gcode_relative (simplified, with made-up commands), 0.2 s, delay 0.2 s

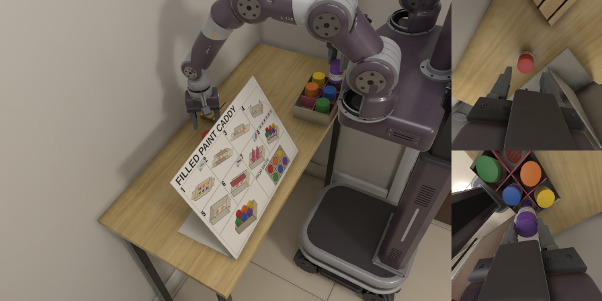R 242 -143 141, -1 0 -100, 90 -43 -1, 43. L 497 278 125, 1 -1 -100, -83 -56 0, 60. Base. Camera -81 922 969, 41 -51 -75, -84 -53 -10

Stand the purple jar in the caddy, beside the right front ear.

T1 G91 G1 X0.0 Y0.0 Z-24.2 A0.0 B0.0 C0.0 S32.7
T2 G91 G1 X0.3 Y0.3 Z-0.7
